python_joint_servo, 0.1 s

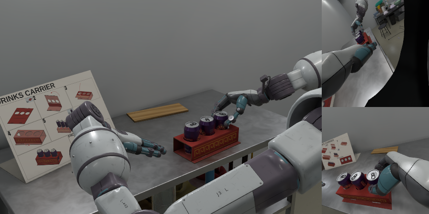R joints 134 47 -112 124 30 -30 130, 686 52 893, -3 77 -64, 100 5 1, 51, tips 24 21 153, 30 92 155, 6 92 155. L joints 50 68 1 99 111 -95 -66, 589 488 852, -1 -8 -100, -12 99 -8, 35, tips 73 -128 92, 37 -177 120, 6 -190 126. Torso joints 294. Base. Camera -443 970 1530, 80 -46 -37, -51 -86 -2
right.servo_j([2.347, 0.825, -1.954, 2.169, 0.532, -0.517, 2.276])
right.gripper.move(0.051)
right.move_thumb(0.024, 0.021, 0.153)
right.move_index(0.030, 0.092, 0.155)
right.move_middle(0.006, 0.092, 0.155)
left.servo_j([0.876, 1.180, 0.010, 1.731, 1.929, -1.656, -1.145])
left.gripper.move(0.035)
left.move_thumb(0.073, -0.128, 0.092)
left.move_index(0.037, -0.177, 0.120)
left.move_middle(0.006, -0.190, 0.126)
torso.move(0.294)
base.move(0.000, 0.000, 0.000)

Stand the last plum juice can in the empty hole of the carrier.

right.servo_j([2.350, 0.824, -1.955, 2.169, 0.538, -0.518, 2.275])
right.move_index(0.031, 0.092, 0.155)
right.move_middle(0.006, 0.093, 0.155)
left.move_index(0.038, -0.177, 0.119)
left.move_middle(0.006, -0.189, 0.126)
